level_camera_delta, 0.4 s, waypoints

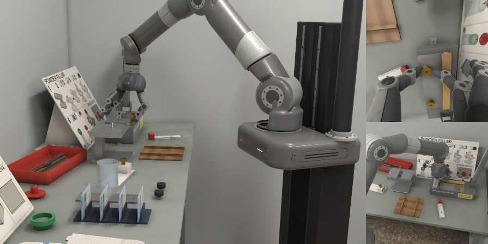R -202 393 1831, -5 100 1, -98 -5 21, 24, tips 0 -25 175, 30 107 169, 0 22 177, -30 106 171. Base. Camera 493, 0 22 98, 100 -2 0

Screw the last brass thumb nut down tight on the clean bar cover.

R500500501501466499506t500497501i500511493m500504501r500513491
